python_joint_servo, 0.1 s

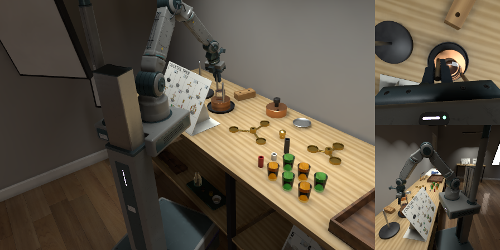R joints -9 35 -19 110 27 24 -23, 590 -58 161, 24 -3 -97, -11 -99 0, 11. Torso joints 613. Base. Camera -998 -923 923, 71 50 -50, 53 -84 -8
arm.servo_j([-0.149, 0.614, -0.327, 1.926, 0.467, 0.416, -0.401])
arm.gripper.move(0.011)
torso.move(0.613)
base.move(0.000, 0.000, 0.000)

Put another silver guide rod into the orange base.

arm.servo_j([-0.144, 0.647, -0.321, 1.931, 0.520, 0.383, -0.450])
arm.gripper.move(0.008)
